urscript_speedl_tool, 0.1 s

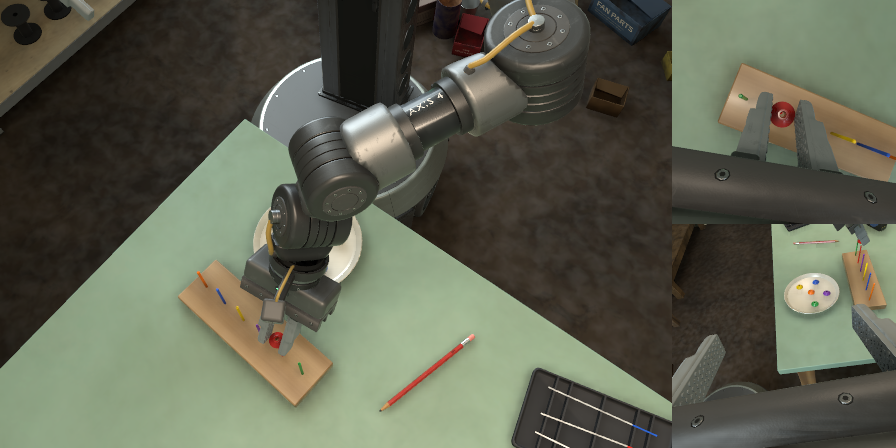R -298 620 642, 72 46 -52, -57 -2 -82, 110. L -98 825 224, -26 86 -43, -86 0 52, 21. Camera 929, -2 91 42, 100 2 0

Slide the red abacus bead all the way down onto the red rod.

speedl(in_tool([0.000, 0.000, 0.000, 0.00, 0.00, 0.00]), a=5) # right
rq_move(0) # right
speedl(in_tool([-0.004, -0.004, 0.015, 0.00, 0.00, 0.00]), a=5) # left
rq_move(220) # left
